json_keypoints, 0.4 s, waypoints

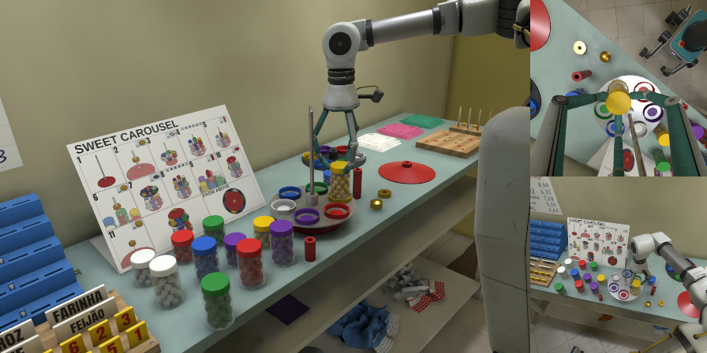R 538 -284 138, -1 0 -100, -12 99 0, 43, tips 0 -28 198, 24 15 199, -25 14 199. Base. Camera -36 434 527, 70 -58 -41, -66 -75 -6
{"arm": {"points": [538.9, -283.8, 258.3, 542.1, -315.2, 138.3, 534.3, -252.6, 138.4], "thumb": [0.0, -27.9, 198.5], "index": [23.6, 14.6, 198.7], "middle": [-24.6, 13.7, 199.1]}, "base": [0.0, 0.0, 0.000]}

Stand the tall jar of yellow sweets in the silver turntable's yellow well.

{"arm": {"points": [538.3, -284.1, 251.8, 540.7, -308.0, 131.8, 534.7, -260.2, 131.8], "thumb": [0.0, -12.8, 194.5], "index": [3.2, 3.2, 191.9], "middle": [-4.1, 1.1, 192.1]}, "base": [0.0, 0.2, 0.000]}
